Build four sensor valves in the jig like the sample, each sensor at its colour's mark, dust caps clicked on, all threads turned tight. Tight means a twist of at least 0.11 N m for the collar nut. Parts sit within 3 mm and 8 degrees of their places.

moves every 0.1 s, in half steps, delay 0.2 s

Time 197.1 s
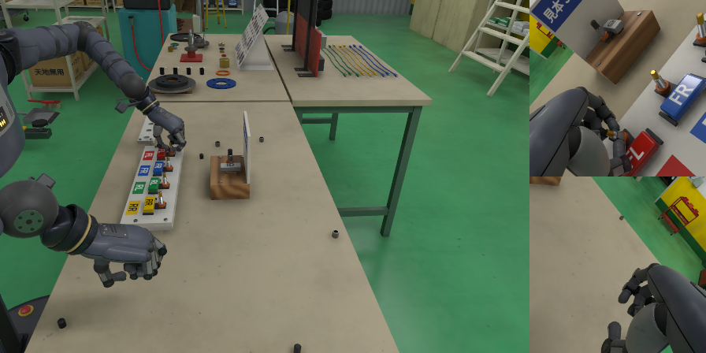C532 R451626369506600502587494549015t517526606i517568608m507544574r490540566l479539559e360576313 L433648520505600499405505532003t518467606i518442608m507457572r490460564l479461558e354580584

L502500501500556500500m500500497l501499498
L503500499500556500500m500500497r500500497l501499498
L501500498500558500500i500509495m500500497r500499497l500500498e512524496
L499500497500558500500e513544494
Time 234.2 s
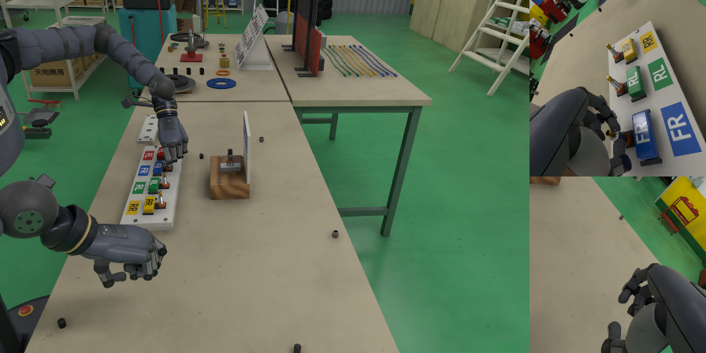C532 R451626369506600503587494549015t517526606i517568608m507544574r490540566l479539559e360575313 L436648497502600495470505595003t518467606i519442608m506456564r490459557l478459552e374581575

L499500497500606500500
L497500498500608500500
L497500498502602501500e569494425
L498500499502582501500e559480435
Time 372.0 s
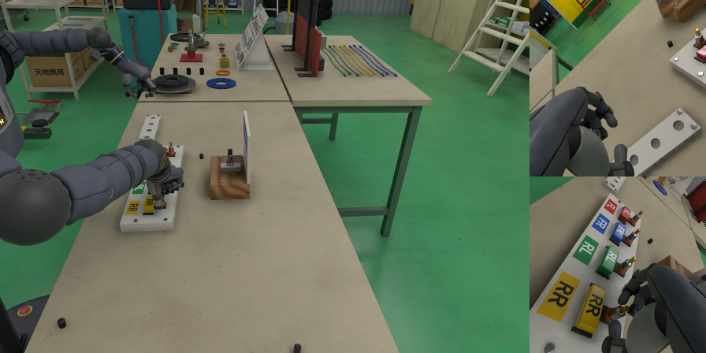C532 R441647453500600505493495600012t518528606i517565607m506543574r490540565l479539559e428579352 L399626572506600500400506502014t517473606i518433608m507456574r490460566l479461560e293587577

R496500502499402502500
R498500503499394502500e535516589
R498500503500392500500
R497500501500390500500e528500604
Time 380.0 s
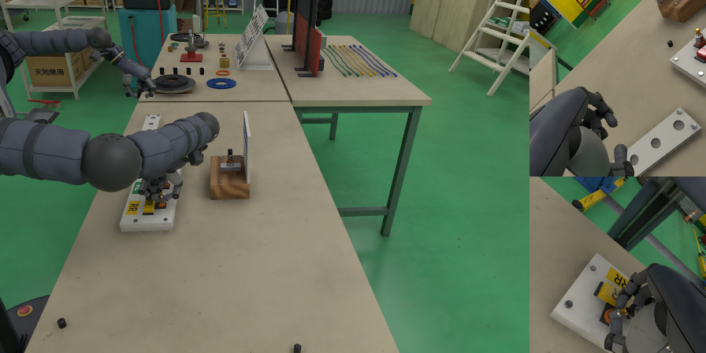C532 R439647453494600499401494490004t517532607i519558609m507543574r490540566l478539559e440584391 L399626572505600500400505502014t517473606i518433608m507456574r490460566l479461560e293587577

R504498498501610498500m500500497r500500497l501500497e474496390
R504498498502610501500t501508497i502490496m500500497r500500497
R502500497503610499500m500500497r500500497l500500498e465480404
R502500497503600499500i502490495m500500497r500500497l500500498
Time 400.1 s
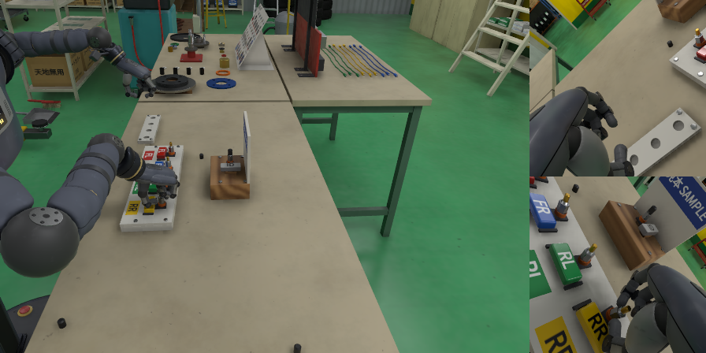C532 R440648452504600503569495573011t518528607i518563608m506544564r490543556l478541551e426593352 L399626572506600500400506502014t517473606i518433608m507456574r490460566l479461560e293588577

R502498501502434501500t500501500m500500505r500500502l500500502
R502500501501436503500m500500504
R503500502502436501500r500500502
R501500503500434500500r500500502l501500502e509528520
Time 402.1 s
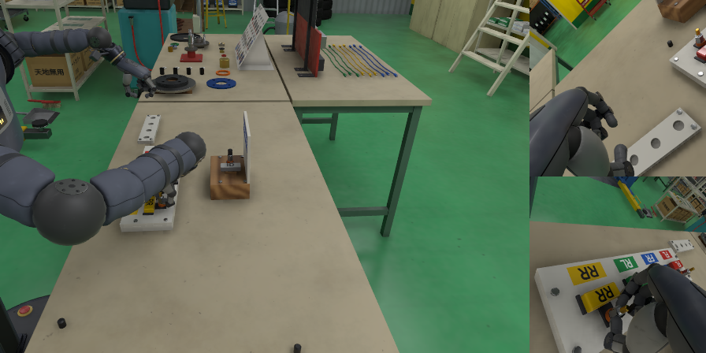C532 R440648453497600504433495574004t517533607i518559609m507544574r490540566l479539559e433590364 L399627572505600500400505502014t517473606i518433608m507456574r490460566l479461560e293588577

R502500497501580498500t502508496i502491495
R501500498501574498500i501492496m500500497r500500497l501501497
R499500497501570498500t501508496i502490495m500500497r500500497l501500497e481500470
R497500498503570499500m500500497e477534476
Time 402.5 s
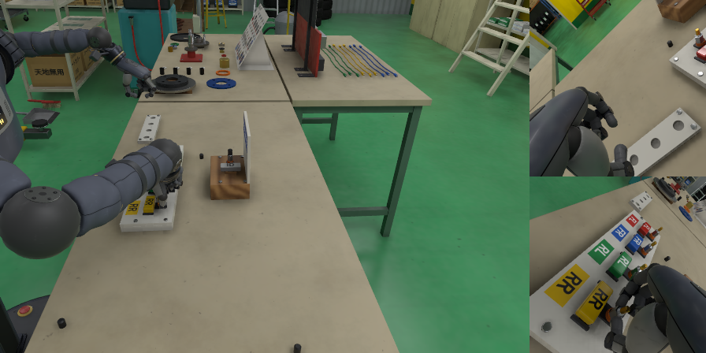C532 R441648453499600504480496598003t517533606i519559608m507544572r490540564l479539558e428586353 L399626572505600500400505502014t517473606i518433608m507456574r490460566l479461560e293588577

R498500499502570501500m500500497r500500497l500500498e475566487
R498500499500578500500t501508496i501489495m500500497r500500497l500500498
R498502499498586499500
R498500499499578497500m500500497r499501497l500501498
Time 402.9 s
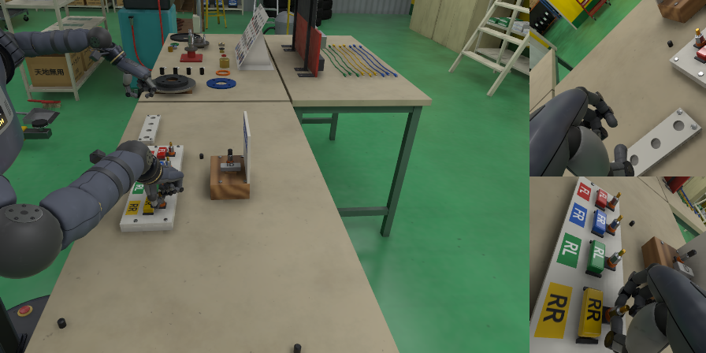C532 R441648453502600505537495593003t517534606i520559608m507544568r491540560l479539555e423595348 L399626572505600500400505502014t517473606i518433608m507456574r490460566l479461560e293588577

R498498499501562498500
R500498500501538498500
R500500500m500501498r500501499l500501499
hold
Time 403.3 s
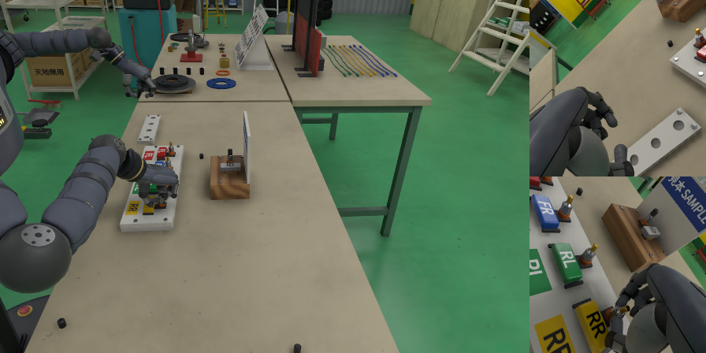C532 R441648452504600504576494565003t517533606i518558609m507544565r490541557l479540552e423601353 L399627572505600500400505502014t517473606i518433608m507456574r490460566l479461560e293588577

hold
Rt501505497i501493496
R500500500497494501500t500501500i500499500m500500501
R500500500497468501500t500499500i500501500
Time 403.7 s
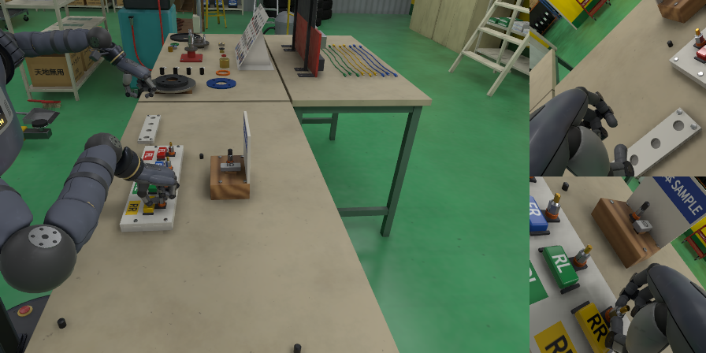C532 R441648452505600504579494560003t517533606i518558609m507545563r490541557l478541552e424603354 L399626572505600500400505502014t517473606i518433608m507456574r490460566l479461560e293588577

R502500501500446500500t500497500i500503500
R502500501502458501500t500496501i500504500
Rt500494501i499507499m500499502r500499502l500499501
R500500500t500496500i499505499m500499505r500498503l500500503
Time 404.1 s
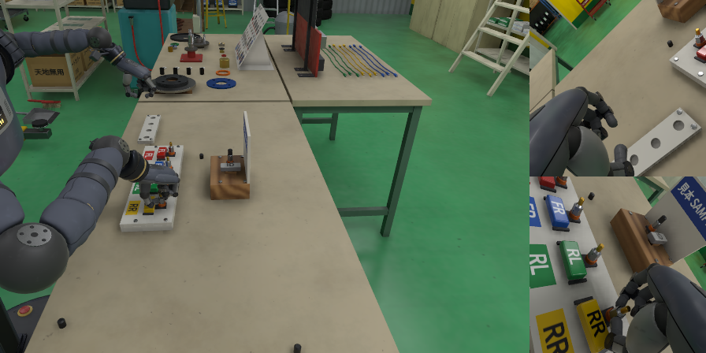C532 R441648453504600504562494578006t517531606i518560609m507545564r490541557l478541552e423600351 L399627572506600500400505502014t517473606i518433608m507456574r490460566l479461560e293588577

R500500500500500500500t500499499m500500506r500499506l500499503
Rt501506499i501494499m500500508r500500508l501499507
Rt501505500i501494500
Rt501504500
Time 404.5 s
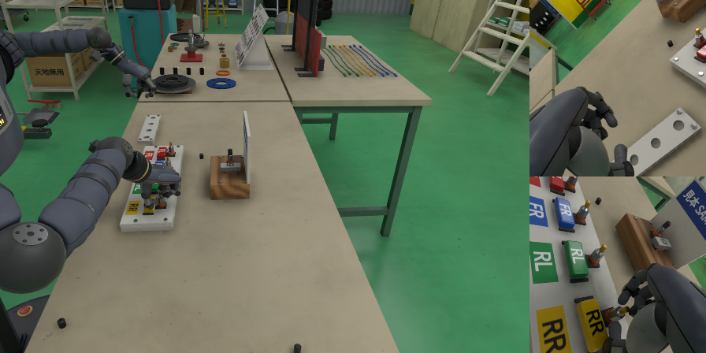C532 R441648453504600504559494580013t517527607i517566608m507544569r490540561l478540555e423598350 L399627572505600500400505502014t517473606i518433608m507456574r490460566l479461560e293588577

Rt500502500i501495500
Ri501495500
Rt500497500i501495500
Rt501507496i501492495m500500499r500500499l500500499
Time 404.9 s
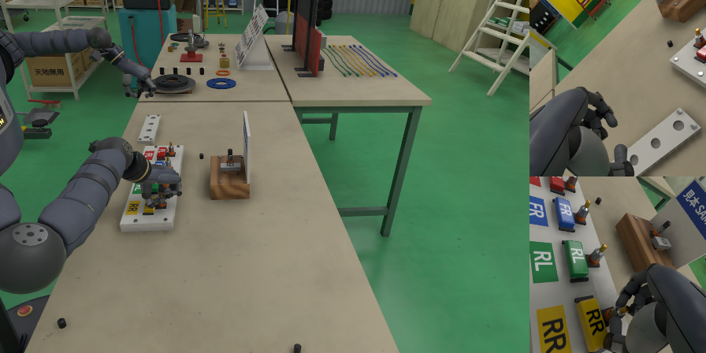C532 R441648453504600504559494580004t518532607i519559608m507544574r490540566l479539560e423598350 L399627572505600500400505502014t517473606i518433608m507456574r490460566l479461560e293588577

Rt502517490i503485489m500500497r500500497l500500497
Rt503525485i504480484
R498500499500506500500m500500497r500500497
R498502499500516500500t503525484i506477482m500500497r500500497l501501498
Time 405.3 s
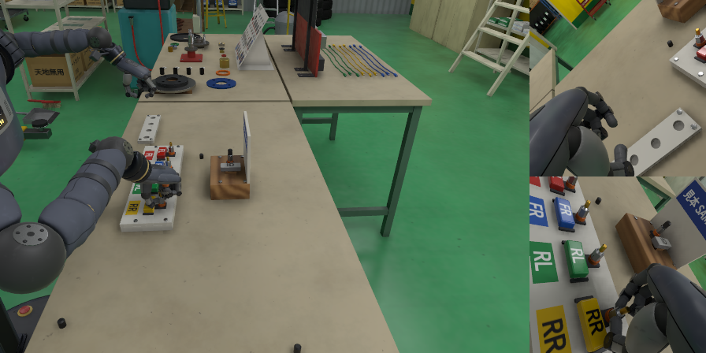C532 R441648453504600504559495580003t518533606i518557608m507544571r490540564l479539557e423598350 L399627572505600500400505502014t517473606i518433608m507456574r490460566l479461560e293588577

R499502497500530500500m500500497r500500497l501501498
R499504497500540500500m500500497r500500497l501501498
R499504497500544500500m500500497r500500497l500500498
R500504496500546500500
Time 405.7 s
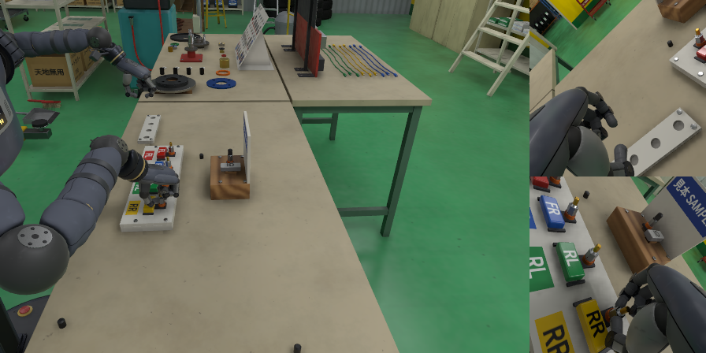C532 R441648453504600504571494570002t517534607i518558609m507544568r490540561l479540555e423600351 L399627572506600500400505502014t517473606i518433608m507456574r490460566l479461560e293588577

R500504496500546500500m500500497r500501497l500500498e510524541
R499504497498548499500
R499504497498548499500
R499504497500546500500m500501498r499501499l500501499
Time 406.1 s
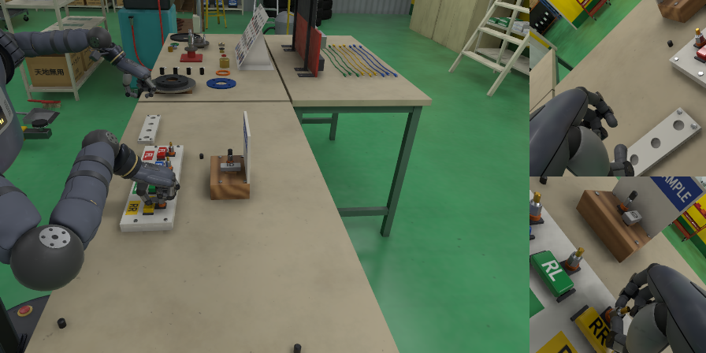C532 R440648452505600503590494544002t516534607i518558609m507544565r490541558l479540553e424606358 L399627572506600500400506502014t517473606i518433608m507456574r490460566l479461560e293588577

R499504497500546500500
R499504497499546502500e508522552
R499504497497546501500r500502499l500501499
R498504496497546501500e508512552
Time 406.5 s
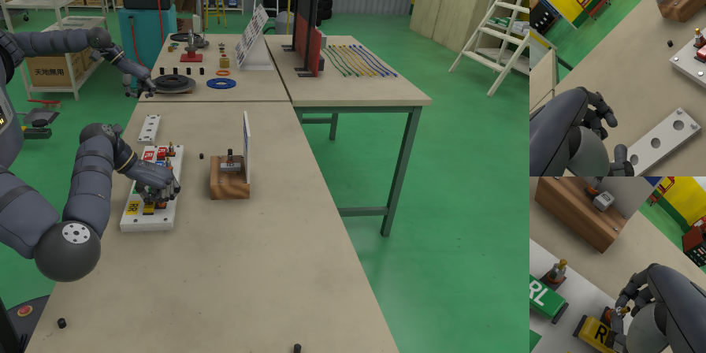C532 R440648452506600501599494512003t516534607i518558609m507545563r490542557l478541552e426612368 L399627572506600500400505502014t517473606i518433608m507456574r490460566l479461560e293588577

R497504498500546500500e535458550
R497504498500548500500e558404552
R497504498499548502500e554390557
R498504496499544502500e536410557
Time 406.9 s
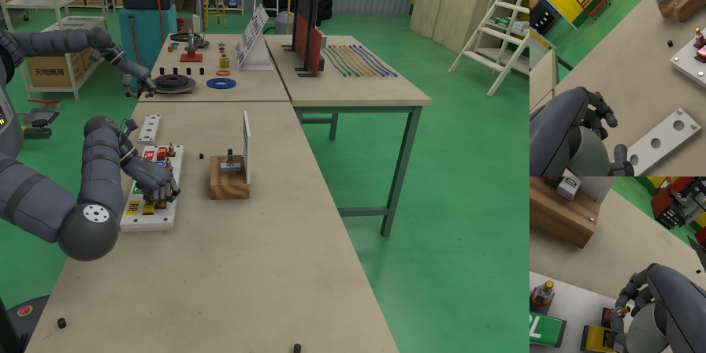C532 R440648452506600500598494479003t516534607i518558609m507545563r490543556l478542551e430611378 L399627572505600500400505502014t517473606i518433608m507456574r490460566l479461560e293588577

R498504496499528502500e518448537
R498504496499512502500
hold
hold
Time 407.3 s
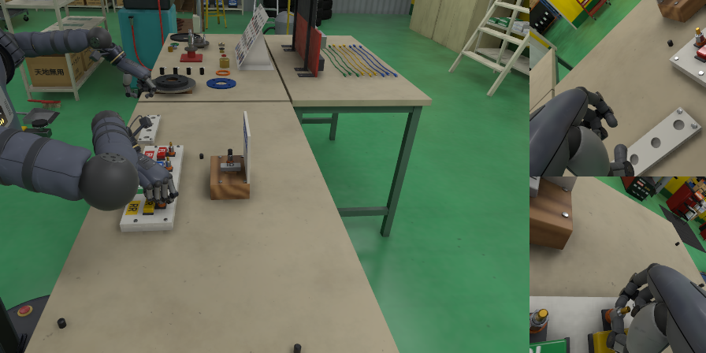C532 R440648452506600498589494455003t516534607i518558609m507545563r490543556l478542551e439592389 L399627572505600500400505502014t517473606i518433608m507456574r490460566l479461560e293588577

Rt505519489i504481487
Rt501507497i501493497
Rt500499500i500501500
Rt500498500i500502500
Rt500496500i500504500
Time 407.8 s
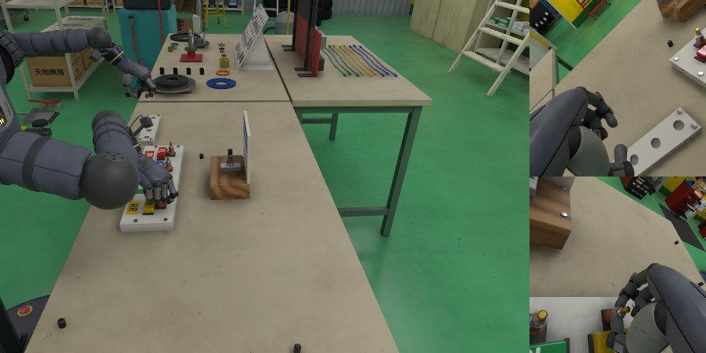C532 R440648452506600498589494455003t516534607i518558609m507545563r490543556l478542551e439592389 L399627572505600500400505502014t517473606i518433608m507456574r490460566l479461560e293588577

Rt500495501i500504500
Rt501493501i499507499m500499505r500498504l501498503
Rt501494501i499505499m500498507r500499503l501497504
Rt501495500i499502499m500499508r500498507l500499504
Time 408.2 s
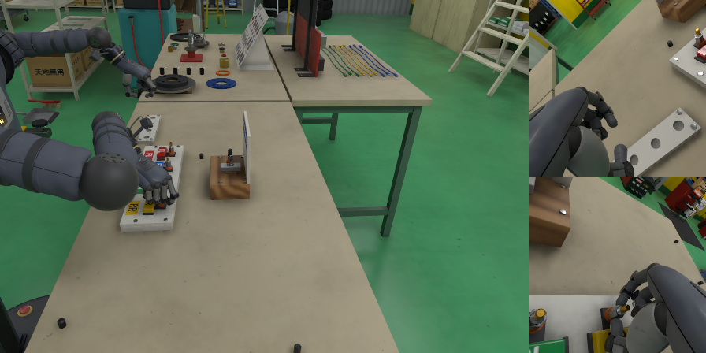C532 R440648451505600497589494455009t516530607i518562609m507545563r490543556l478542551e438592389 L399626572505600500400505502014t517473606i518433608m507456574r490460566l479461560e293588577

Rm499500506r500500504l500499502
Rt501498500m499500504r500500504l500500502
Rt501499500m500500503r500500502
Rm500500502r500500502l500500502
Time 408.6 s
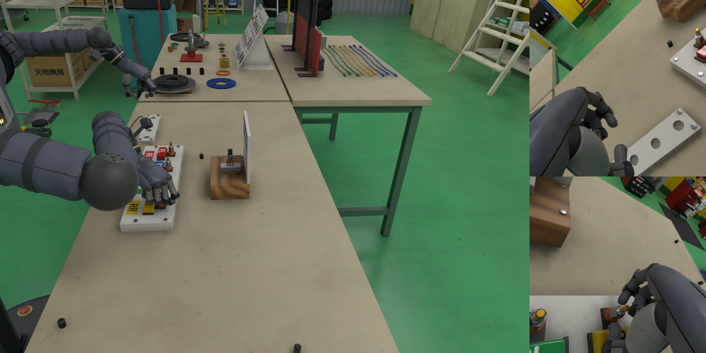C532 R440648452505600497589494455015t517525606i517566608m506544572r490541562l478540555e438592389 L399626572505600500400505502014t517473606i518433608m507456574r490460566l479461560e293588577

Rt501500500r500500502
Rt501501500r500500502l500500502
R502500501500494500500r500499501
R502498501500466500500r500499501e504468479
R503496499500436500500t500501500l501500501
R503496499500420500500t499502500
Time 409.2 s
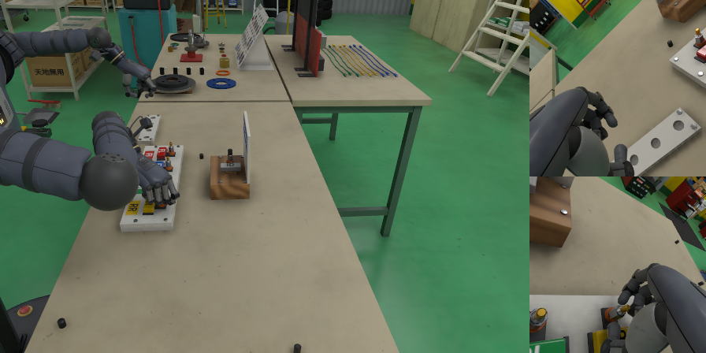C532 R440648452505600498590494456014t518525606i517566608m506543574r490541566l478540558e438592388 L399627572505600500400505502014t517473606i518433608m507456574r490460566l479461560e293588577

R501500498500416500500t499503500e489458418
R502500501500414500500l500499501
R502498501500414500500t500501500e475462414
R502498501502416501500
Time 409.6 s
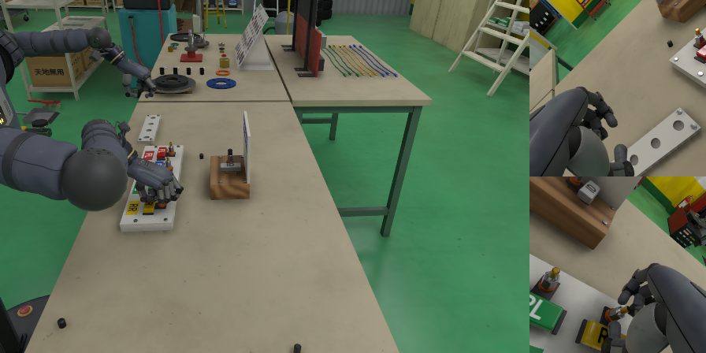C532 R440648452506600500600494508013t517527606i517566608m506543574r490540566l479540559e438583375 L399627572505600500400505502014t517473606i518433608m507456574r490460566l479461560e293588577

R500500500502422501500e472468431
R500500500503450499500
hold
hold
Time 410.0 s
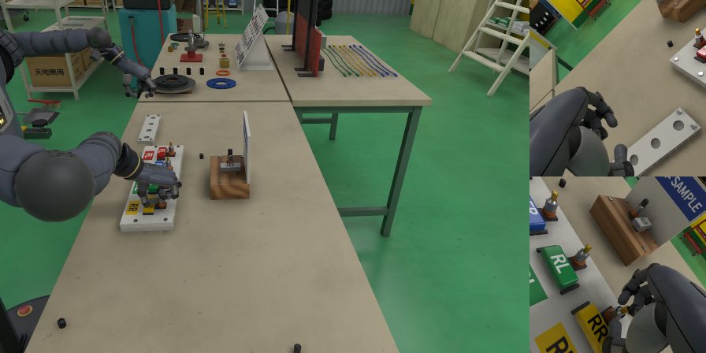C532 R440648452505600503577495564011t517528606i517566608m506543574r490540566l479539560e433575359 L399627572505600500400505502014t517473606i518433608m507456574r490460566l479461560e293588577

hold
Rt500504500i500496500
Ri501495500
Rt500504500i501495500
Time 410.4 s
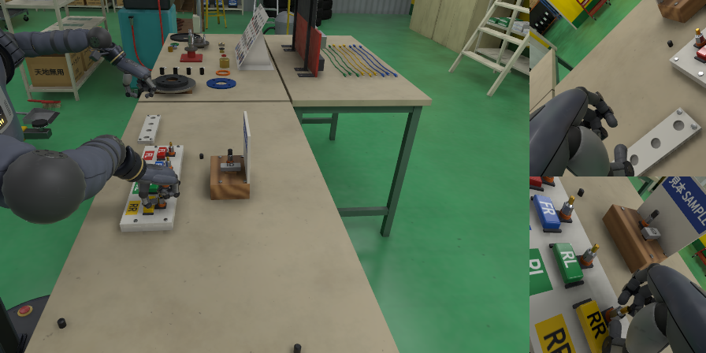C532 R440648453505600504572494570011t517528606i517566608m506543574r490540566l478539560e432574357 L399627572505600500400505502014t517473606i518433608m507456574r490460566l479461560e293588577

Ri501495500
Rt500502500i500495500
Rt500497500i500495500
Rt501502499i501496498l500500499
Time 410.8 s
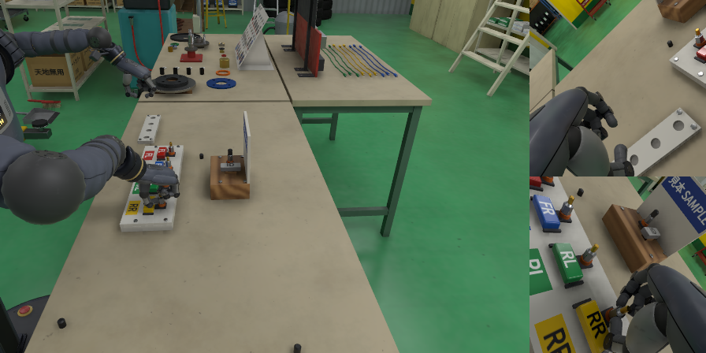C532 R441648452505600504572494569005t517532606i518560608m506543574r490540566l478539560e431574357 L399626572505600500400505502014t517473606i518433608m507456574r490460566l479461560e293588577

Rt502512493i503488492m500500498r500500497l501501498
Rt502521488i504481486m500500497l501500497
Rt503523486i504479484m500500497r500500497l501501497
Rt502523486i502477484m500500497r500500497
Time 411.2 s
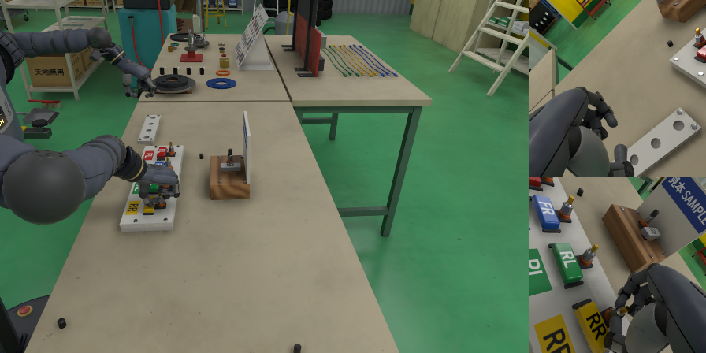C532 R441648452505600504572494569003t518533606i521557608m506544573r490540565l479539559e432574357 L399627572505600500400505502014t517473606i518433608m507456574r490460566l479461560e293588577

R500500500499506502500t503524485i504477483m500500497r500500497l501500498
R501502498499516502500m500500497r500500497l500500498
R501504498500528500500t504524484i505477482m500500497r500500497l500500498
R502504497500538500500
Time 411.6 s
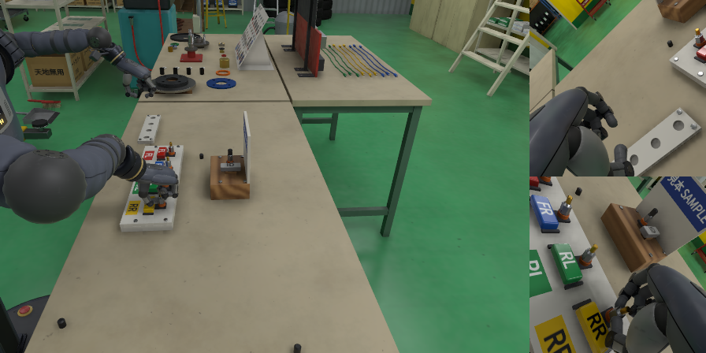C532 R440648453504600504574495567002t517534607i519558609m506544569r490540561l479540556e432574358 L399626572505600500400505502014t517473606i518433608m507456574r490460566l479461560e293588577

R500504496500542500500m500500497r500501497l500501498e514516534
R500504496500544500500
R500504496498546499500m500500497l500501498
R501504494497546501500
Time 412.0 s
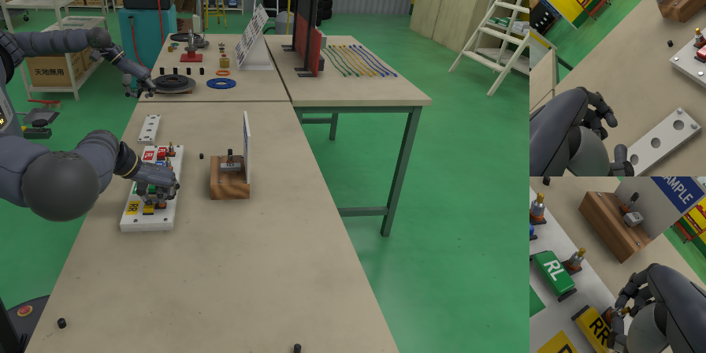C532 R440648453505600503591494542002t515534607i519558609m506544565r491541558l479541553e435578365 L399627572506600500400506502014t517473606i518433608m507456574r490460566l479461560e293588577

R501506494499544502500t507524483m500501498r499501499l500501499e512516545
R501506494500542500500
R501506494498528499500
Rm500501500r500502499
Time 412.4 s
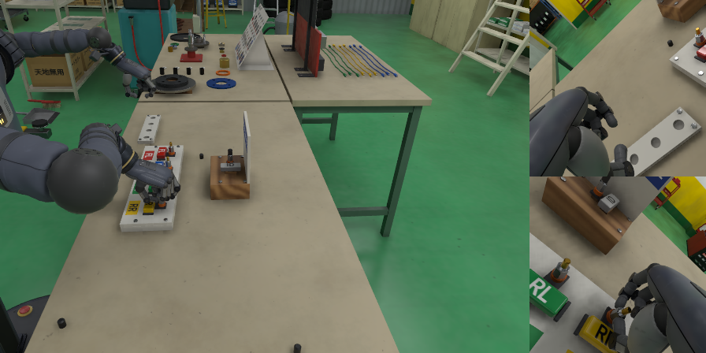C532 R440648453506600501598494516002t513534607i519558609m506544563r490541557l478541552e437581372 L398627572506600500400505502014t517473606i518433608m507456574r490460566l479461560e293588577

hold
hold
Rt506513493i502486492r500499500
Rt500499500i500499500m500499500
Rt500498500i500501500
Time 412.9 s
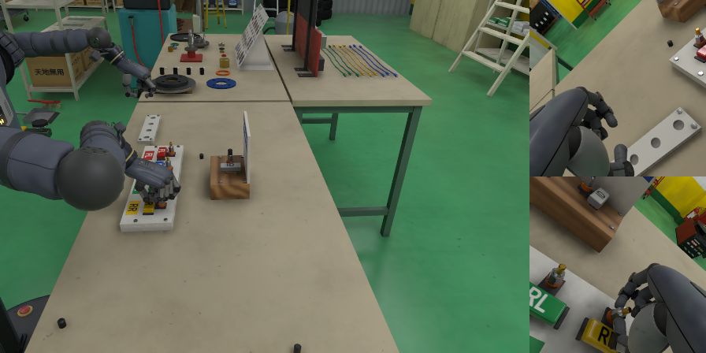C532 R440648453506600501599494509003t512534607i519558609m506545563r490543556l478542551e438583375 L398627572506600500400506502014t517473606i518433608m507456574r490460566l479461560e293588577

Rt500497500i500503500
R500502496t500496501i500504500
R498500499500502500500t501493501i499508499m500500503r500499502l500499501
Rt503493501i499506499m500500506r500499506l500500503
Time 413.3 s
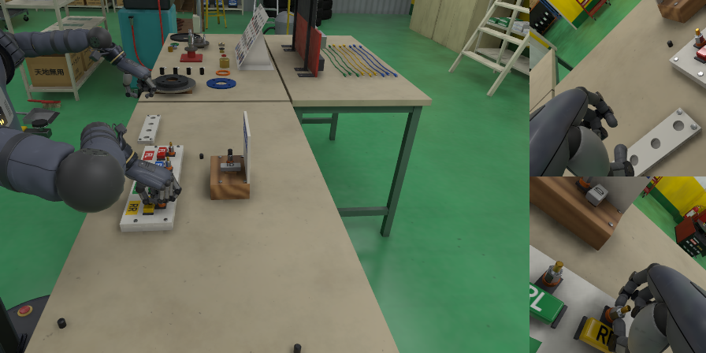C532 R440649452506600500600494508005t513532607i519560609m506544563r490542556l478542551e438583375 L399627572505600500400505502014t517473606i518433608m507456574r490460566l479461560e293588577

Rt505492501i499503499l500499504
R497500501t505493500m500500506r500499503
Rt504495500m500500505r500500502l501498504
Rt503497500m500499505r500500502
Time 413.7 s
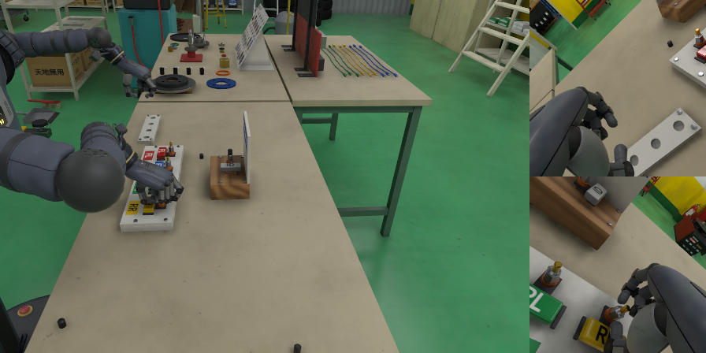C532 R440648452506600500600494507014t516526606i518566608m506544568r490541561l478541555e438583375 L399626572505600500400505502014t517473606i518433608m507456574r490460566l479461560e293588577

Rt502499500r500500502l501499503
R500500500t501500499r500500502l500500502
Rt501501499r500500502
Rt500502501r500500502l500500501
Rt498501501i500499499
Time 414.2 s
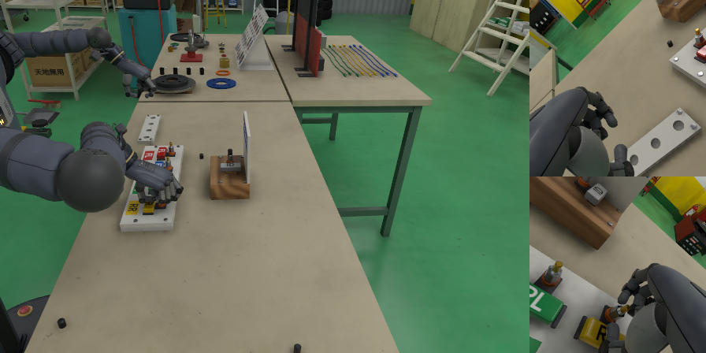C532 R440648452506600500600494507016t519524605i518566608m506543574r490540564l479539559e438583375 L399626572505600500400505502014t517473606i518433608m507456574r490460566l479461560e293588577

Rt498502501i500501499
R500496500
R500488500t499502500
R500470500
R501452498
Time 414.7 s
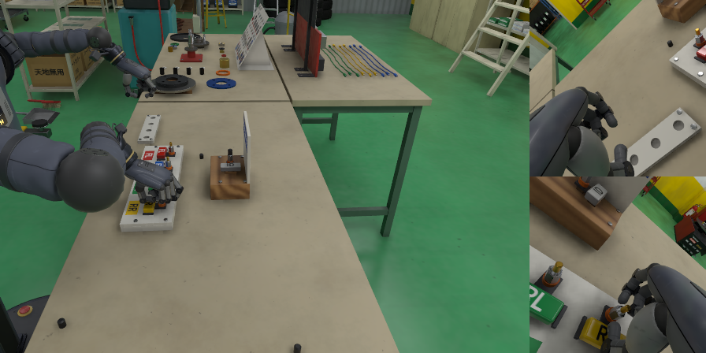C532 R440648452506600500600494507014t518526606i518567607m506543574r490540566l479539560e438583375 L399627572505600500400505502014t517473606i518433608m507456574r490460566l479461560e293588577

R505448519500494500500e505466508
R512456554500486500500t500499500e511468532
R517472583500478500500e512476557
R520488597500472500500
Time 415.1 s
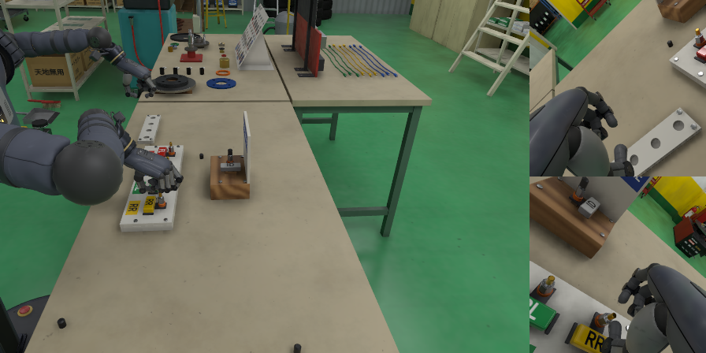C532 R441638455506600500599494510013t517527606i518567607m506543574r490540566l479539560e439576378 L399626571506600501400506502014t517473606i518433608m507456574r490460566l479461560e293588577

R522496602500468500500
R524500602502464501500
R523500601502460501500e503498553
R523500601501458498500e501494557
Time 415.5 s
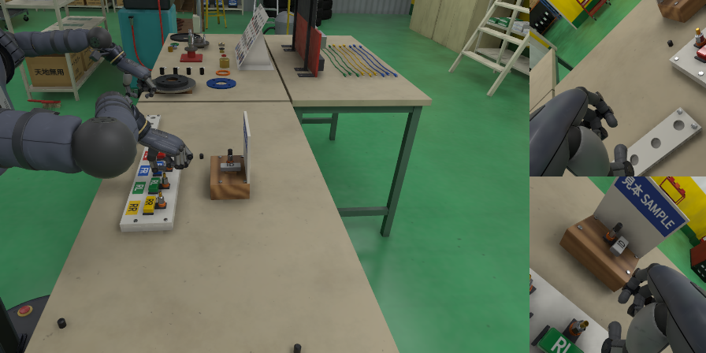C532 R445636473505600501596495528014t517526606i518567607m506543574r490540566l479539560e440575388 L399627572505600500400505502014t517473606i518433608m507456574r490460566l479461560e293588577

R522504602501460498500e497504562
R522508602503460499500e496508561
R523516601503462499500 Le500498500
R524524599503464499500
